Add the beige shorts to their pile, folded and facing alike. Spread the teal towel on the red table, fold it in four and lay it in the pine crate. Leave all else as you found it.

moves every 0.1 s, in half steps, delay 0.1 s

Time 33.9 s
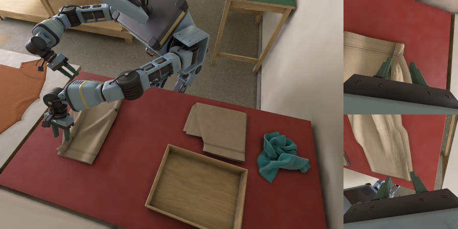C558 R357688430550586488414551508051e347645511 L366693337478588459407493536052e455639371

R494476484492476518504 L517470525505516494500
R493478481493480516500 L517470525505514494500
R492480483493482515500 L518474523504512495504
R495484487495484511500 L519476522504510495500
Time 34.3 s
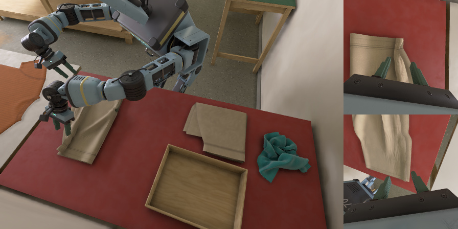C558 R355682427541591490409540491055e348641507 L370686343478591464411496545056e459635367

R497486488496486509500 L519480517504508495500
L509488509
hold
hold
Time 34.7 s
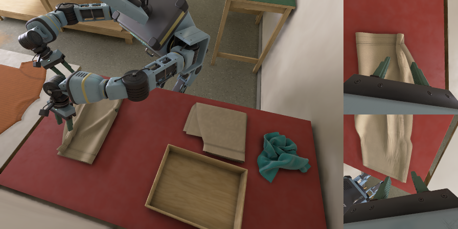C558 R355680425536593491408534482055e348640505 L373683346478592467413497550057e461633365

hold
R500500500
L509506495499506502503
L526518486497516503500
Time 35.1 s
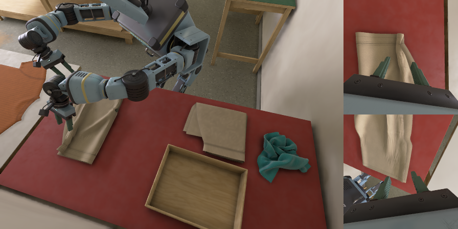C558 R355680425537593491408535482055e348640505 L373683346478592467413497550058e462634364

L538526480494522504503e555504457
L538528480494526504500
L532526484494526504500
L527528484494524504500
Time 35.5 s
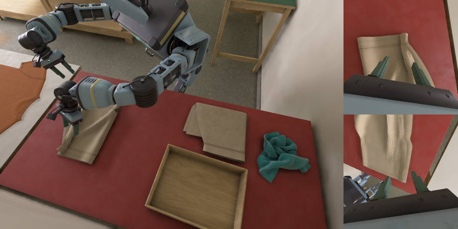C558 R355680425537593491408535482055e348640505 L380688342470590468423497564063e474635356

L522528486494526504505
L517526486494526504500
L512524488494524504500
L506526492494522504500
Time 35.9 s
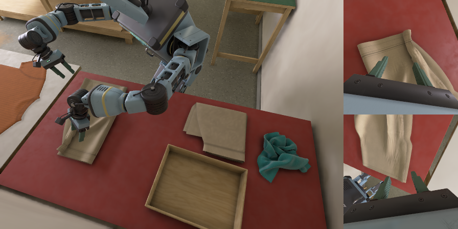C558 R355680425537593491408535483055e348640505 L384694339461587470437499577068e482639351

L501528494497518503500
L496528494497512503500
L493526492498508504503
L489526495498508504500e497508501
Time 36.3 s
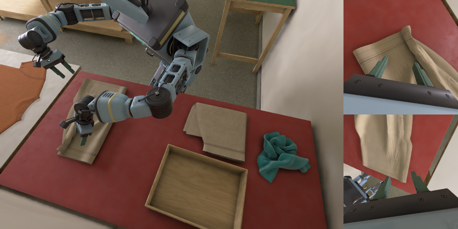C558 R355680425537593491408535483055e348640505 L384700337456585472446500584068e484643350

L490522498499508502500
L489516500499506502500
L488508501499504502500
L485504504
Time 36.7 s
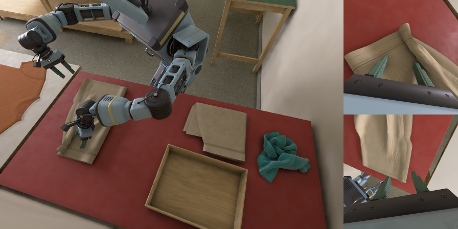C558 R355680425537593491408535483055e348640505 L382704336453584474451500587071e483645351

L481500507500500500497
L477500507500500500500
L474500508
L473500507
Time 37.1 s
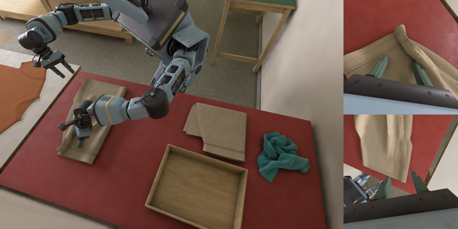C558 R355680425537593491408535483055e348640505 L378704338453584474451500587068e478645353

L473500507
L472500509
L474500510500500500503
L474500508
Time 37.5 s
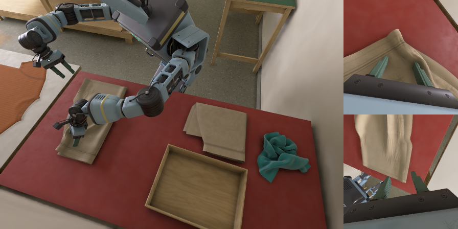C558 R355680425537593491408535483055e348640505 L372704339453584474451500587067e473646356

L474500508
L474500508
L472500509
L470500508
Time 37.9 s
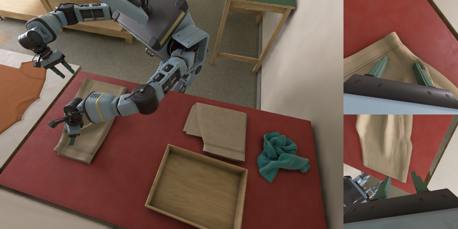C558 R355680425537593491408535483055e348640505 L366704341453584474451500587070e467647360

L470500508
L472500509
L474500510
L476500509
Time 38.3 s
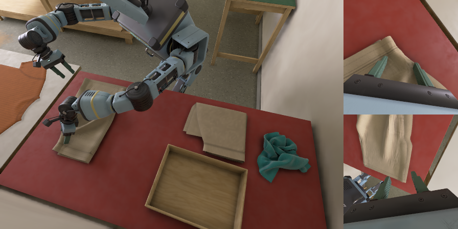C558 R355680425537593491408535483055e348640505 L360704343453584474451500587070e461648365

L479498508
L481498507
L487498505
L494496504501502498500
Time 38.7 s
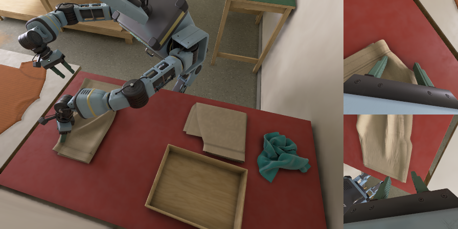C558 R355680425537593491408535483055e348640505 L355704345453584474451500587071e457649368

L498488505501504498497
L500478511502504496497e497480503
L503472517502506495500
L504466520502506495500
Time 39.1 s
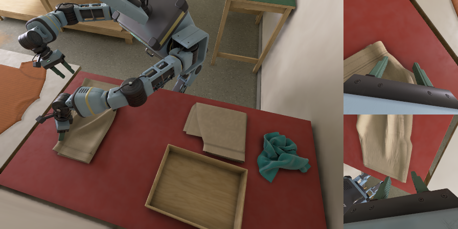C558 R355680425537593491408535483055e348640505 L355700346454585476454500589068e456646369

L505464522502506495500
L506464525502506495500
L508468526502506495497
L509476524503508493500
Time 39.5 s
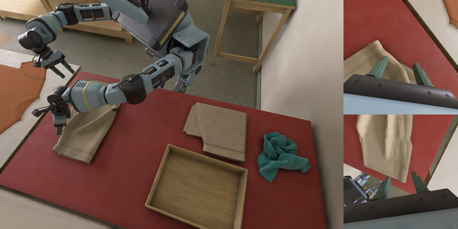C558 R355680425537593491408535483055e348640505 L356693351456588480458500591065e457642368

L514482522504510491500
L520482520502512490500
L528482521502512490500
L535484520503512488500
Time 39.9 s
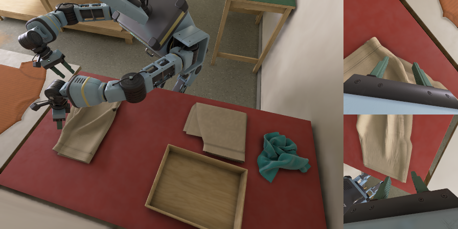C558 R355680425537593491408535483055e348640505 L360689356461591485465501594065e458639367

L541486521505512489497e524482480
L548488520505512489500
L555488520503512488500
L557488519503512488500
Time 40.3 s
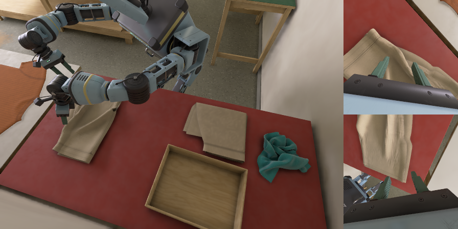C558 R355680425537593491408535483055e348640505 L369686361467594491474500597062e465636362

L561490521503512488500
L563496520505512489500
L552498517503510493500e531492479
L525498507e515490491
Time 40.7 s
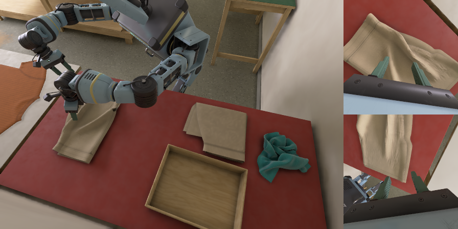C558 R355680425537593491408535483055e348641505 L382684365473596496483500598062e473634357

hold
hold
hold
hold
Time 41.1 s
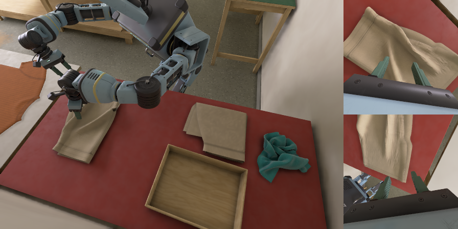C558 R355680425537593491408535483055e348640505 L384684366474597496484500599062e473633356

R501500494497494503500 L507500503501502498500
R499500488496488505500 L513500506499504497500
R500500485498484505500 L515500505499506497500
R501500483498482505503 L518502504500506496500
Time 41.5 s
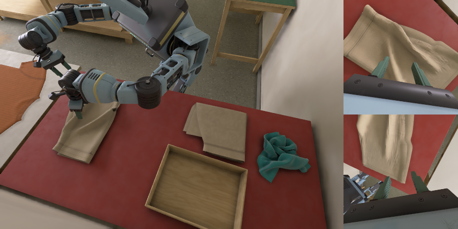C558 R355680423535593491408532477055e349640502 L386684367475597496486500599062e474633356

R501502483495480506500 L522502505502506496500
R500504480494478508500 L524502506500508496500
R501504478494476508500e507492479 L524504506500508496500
R504504477494474508500 L524504506501508494500
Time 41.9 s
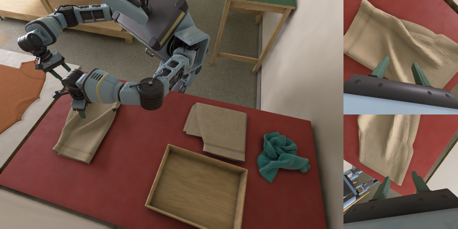C558 R355681419532595493412527461058e350640498 L390684368478598498491500600062e477633354

R504506477493472510500 L525506509501508494500
R504508477495472511503 L526506510501510494500
R504508476493472510500 L526506510501510494500
R505508474493470510500 L525508507500510496500
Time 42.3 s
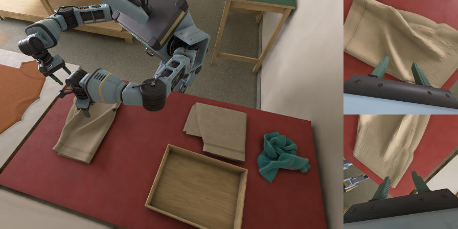C558 R356682414526596495420518443061e352639492 L396685370482598499498500600062e480633353

R505510474493470510500 L525510507500510496500
R507510475493468510500 L525510507501510494503
R507512475492468512500 L526510510501510494500
R507512475492468512503 L525510509499510493500
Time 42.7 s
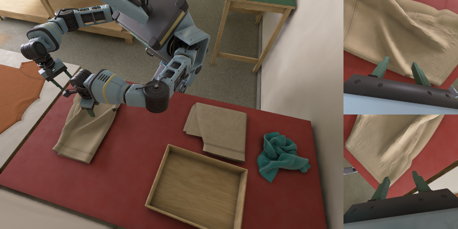C558 R357684409520598495435510425061e354640487 L401687372486599501505500600065e483634351

R507514475493470510500e509494480 L523510508499510493500
R509514475493470510500e508496482 L523510508501510494500
R508514477495470511500 L523512508501510494500e508496497
R510516478498470510500 L521512507501508494500
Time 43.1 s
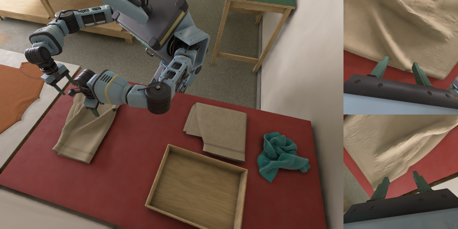C558 R359687403513599494454501411064e356640483 L406690374491600501513500599065e484635351

R510518478500470509500 L519512506498508495500
R510520478501470507500 L519516506498508495500
R511522481501472507500 L517516506500508496500
R511524481500474509500 L515516505500508496500
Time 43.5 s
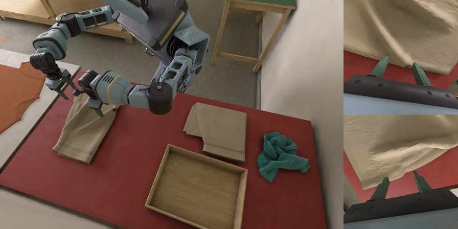C558 R361691399508600497475499403064e359641477 L410693375495600501519500598065e485635350

R513524482501476507500 L515516507500508496500
R512524483501478507500 L513516506500506496500
R511522485501480507500 L511514505500506496500
R508520486501482507500 L511514505500506496500
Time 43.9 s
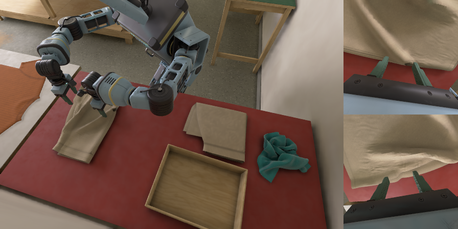C558 R363696395503600499492499400064e362643472 L413696376498600501524500597065e486637350

R508518488502484505500 L509512504499504497500
R507516490501486503500 L508510501499504497500
R504508495499492502500 L504506500
R503502499 L500502500
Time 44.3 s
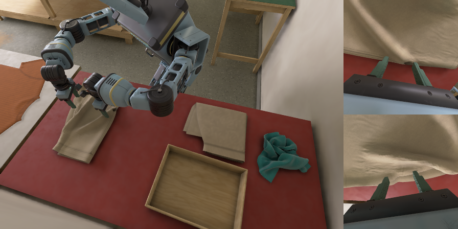C558 R365700393500600500504500400064e364645470 L415699377501600500528499596065e486638350

hold
hold
R500508500 L500508500
R497516501 L497516501
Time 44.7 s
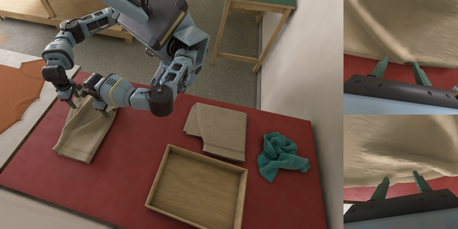C558 R365700393500600499504499400064e364645470 L415699377501600500528500596065e486638350

R495524502503500499500 L497524503499500502500
R495526502 L497526503
R497524501e501504498 L497524501
R497518501 L496518498
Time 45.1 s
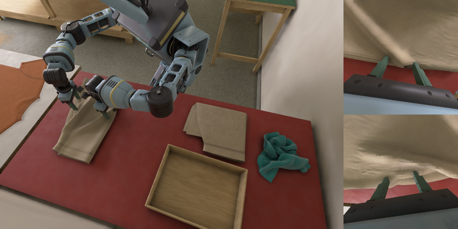C558 R365705393500600500504500400064e364647470 L414704377500600500527500596065e485641350

R498510499 L498512499
R500504500 L499504502500498500500
hold
L500500500
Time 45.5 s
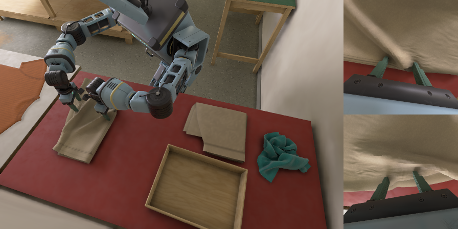C558 R364707393500600500504500400064e364647470 L414706377500600500527500596065e485642350

hold
L500502500500502500500
R500502500
R500504500 L500504500
R500504500
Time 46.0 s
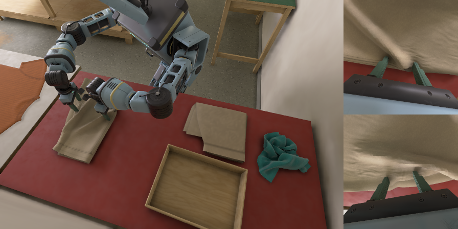C558 R364707393500600500504500400064e364648470 L414706377500600500527500596065e485642350

R500504500 L500504500
hold
R497504501500502500500
R493504501500504500500
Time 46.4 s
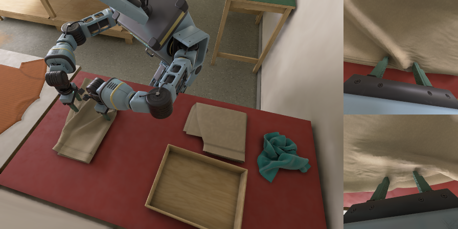C558 R364708393500600500503500400064e364648470 L414706377500600500527500596065e485642350

R490504502500506500500 L500502500
R490504502500506500500
R492502503500506500500 L500504500
R492502503
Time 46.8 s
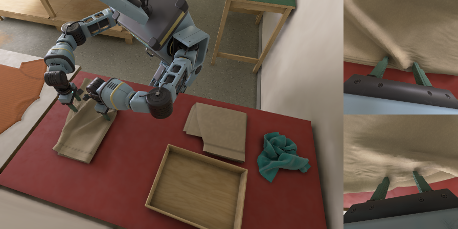C558 R363708393500600500499500400064e364648470 L414706377500600500527500596065e485642350

R490504502500504500500 L500502500
R490504502500506500500
R490502502500506500500
R490502502500506500500
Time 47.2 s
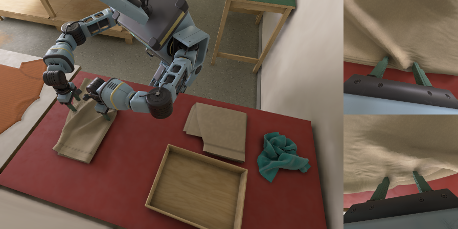C558 R361708394500600500496500400064e363648471 L414706377500600500527501596065e485642350

R490504502500506500500
R490504502500506500500
R489502504499506502500
R489502504
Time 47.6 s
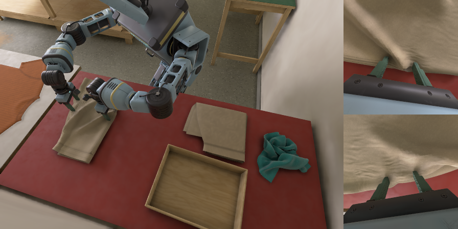C558 R359708394500600500491500400064e363648471 L414706377500600500527500596065e485642350

R493502501500502500500
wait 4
R500504500 L500504500
R500506500 L500506500
R498508499
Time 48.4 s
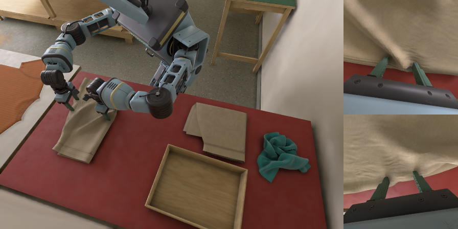C558 R359708395500600500490500400064e363648471 L414707377500600500527501596065e485642350

L500508500
hold
R498508499
R498510499500500500492 L500508500503500499492
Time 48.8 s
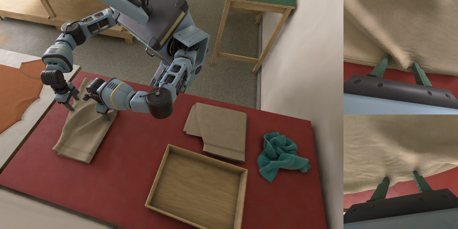C558 R359708395501600500490500400064e363649471 L414707377499600499527501596065e485642350

hold
hold
hold
L500510500
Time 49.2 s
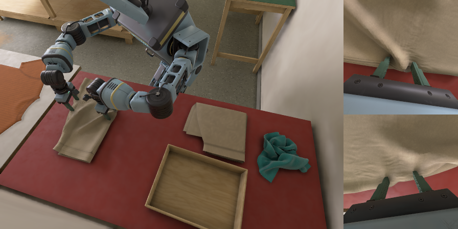C558 R359708395501600500490500400056e363649471 L414707377499600500528500596057e485642350

hold
R498508499500500500494 L502508501501500498494
hold
R500510500
